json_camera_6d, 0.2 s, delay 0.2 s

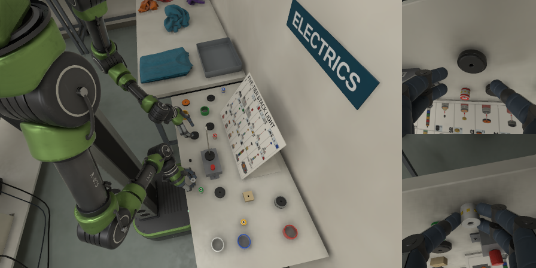R -39 221 976, 53 36 77, -15 -85 50, 17, tips 0 -18 146, 12 18 147, -12 16 148. L -54 -23 1094, 56 56 61, 12 -78 61, 55, tips 0 36 146, 12 -35 146, -12 -35 146. Base. Camera 947, -9 -56 -83
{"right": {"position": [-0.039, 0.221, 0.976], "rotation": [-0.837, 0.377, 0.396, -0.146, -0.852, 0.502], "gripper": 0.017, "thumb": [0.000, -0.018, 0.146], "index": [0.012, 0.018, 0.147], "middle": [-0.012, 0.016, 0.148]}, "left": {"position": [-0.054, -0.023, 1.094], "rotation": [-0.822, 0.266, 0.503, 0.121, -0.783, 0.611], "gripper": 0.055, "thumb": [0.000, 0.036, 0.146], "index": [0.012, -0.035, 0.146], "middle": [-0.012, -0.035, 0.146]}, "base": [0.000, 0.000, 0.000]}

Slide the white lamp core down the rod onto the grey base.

{"right": {"position": [-0.041, 0.212, 0.963], "rotation": [-0.837, 0.380, 0.393, -0.151, -0.852, 0.502], "gripper": 0.002, "thumb": [0.000, -0.012, 0.144], "index": [0.012, 0.014, 0.146], "middle": [-0.012, 0.010, 0.145]}, "left": {"position": [-0.053, -0.023, 1.094], "rotation": [-0.822, 0.266, 0.503, 0.121, -0.782, 0.611], "gripper": 0.055, "thumb": [0.000, 0.036, 0.146], "index": [0.012, -0.035, 0.146], "middle": [-0.012, -0.035, 0.146]}, "base": [0.000, 0.000, 0.000]}
